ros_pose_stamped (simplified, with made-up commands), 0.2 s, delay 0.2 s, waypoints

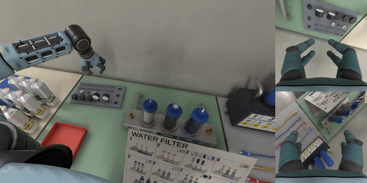R 374 -435 1254, 12 47 -88, 34 81 48, 112, tips 19 -66 131, 19 66 131, -19 66 131, -19 -66 131. L 496 443 1081, 32 18 -93, -50 86 -1, 33, tips 18 25 131, 19 -24 131, -19 -24 131, -19 24 131. Base. Head 25 50. Camera 122 32 1507, 58 27 -76, 42 -91 0
right_pose: {position: {x: 0.3744, y: -0.4352, z: 1.2544}, orientation: {x: 0.183, y: 0.951, z: 0.248, w: 0.015}}
right_gripper: {position: 0.1117}
right_thumb: {thumb_x: 0.0186, thumb_y: -0.0659, thumb_z: 0.1311}
right_index: {index_x: 0.0186, index_y: 0.0657, index_z: 0.1312}
right_middle: {middle_x: -0.0186, middle_y: 0.0657, middle_z: 0.1312}
right_ring: {ring_x: -0.0186, ring_y: -0.0658, ring_z: 0.1312}
left_pose: {position: {x: 0.4960, y: 0.4431, z: 1.0809}, orientation: {x: -0.257, y: 0.948, z: 0.046, w: 0.181}}
left_gripper: {position: 0.0329}
left_thumb: {thumb_x: 0.0182, thumb_y: 0.0248, thumb_z: 0.1310}
left_index: {index_x: 0.0186, index_y: -0.0242, index_z: 0.1314}
left_middle: {middle_x: -0.0186, middle_y: -0.0245, middle_z: 0.1311}
left_ring: {ring_x: -0.0186, ring_y: 0.0242, ring_z: 0.1310}
base: {forward: 0.0000, left: 0.0000, turn_left: 0.000}
head: {pan: 0.435, tilt: 0.869}

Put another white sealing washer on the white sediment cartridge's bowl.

right_pose: {position: {x: 0.3745, y: -0.4350, z: 1.2543}, orientation: {x: 0.180, y: 0.953, z: 0.245, w: 0.014}}
right_thumb: {thumb_x: 0.0186, thumb_y: -0.0658, thumb_z: 0.1312}
right_ring: {ring_x: -0.0186, ring_y: -0.0657, ring_z: 0.1312}
left_pose: {position: {x: 0.4960, y: 0.5166, z: 1.0774}, orientation: {x: -0.232, y: 0.954, z: 0.045, w: 0.185}}
left_gripper: {position: 0.0328}
left_thumb: {thumb_x: 0.0182, thumb_y: 0.0249, thumb_z: 0.1309}
left_index: {index_x: 0.0186, index_y: -0.0234, index_z: 0.1312}
left_middle: {middle_x: -0.0186, middle_y: -0.0250, middle_z: 0.1311}
left_ring: {ring_x: -0.0186, ring_y: 0.0238, ring_z: 0.1309}
base: {forward: 0.0000, left: 0.0002, turn_left: 0.000}
head: {pan: 0.432, tilt: 0.870}
